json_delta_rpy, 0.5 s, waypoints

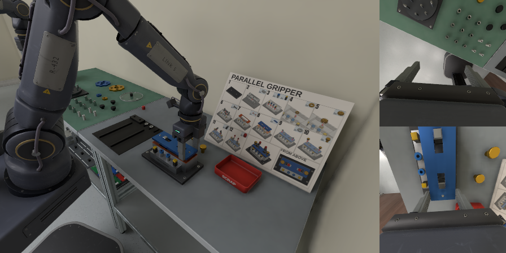R 302 -501 82, 0 1 -100, 94 -33 0, 59. L 434 296 230, 0 0 -100, 0 -100 0, 110. Base. Camera -172 -666 494, 80 28 -53, 35 -94 4

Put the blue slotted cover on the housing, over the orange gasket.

{"right": {"position": {"x": -0.2, "y": 0.6, "z": -11.4}, "rotation": {"roll": 0.1, "pitch": 0.0, "yaw": 0.1}, "grip": 0.45}, "left": {"position": {"x": 0.0, "y": -0.2, "z": 0.1}}, "base": {"forward": 0.2, "left": 0.1, "turn_left": 0.0}}
